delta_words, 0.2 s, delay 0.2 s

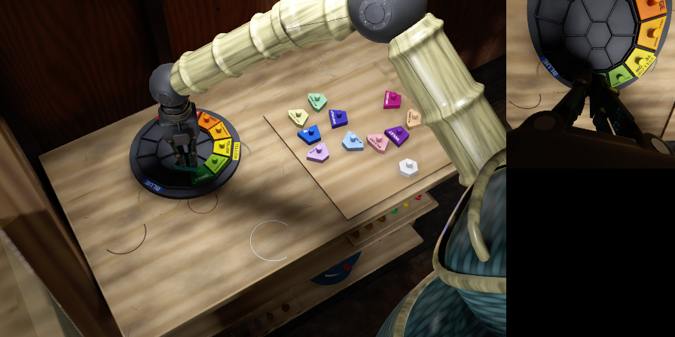R -194 1085 826, 1 100 0, 99 -1 16, 9. Base. Camera 1188, -3 81 58, 100 4 0

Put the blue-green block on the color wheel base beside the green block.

R left 27 down 6 near 15 ccw 3 close 9 B500500500
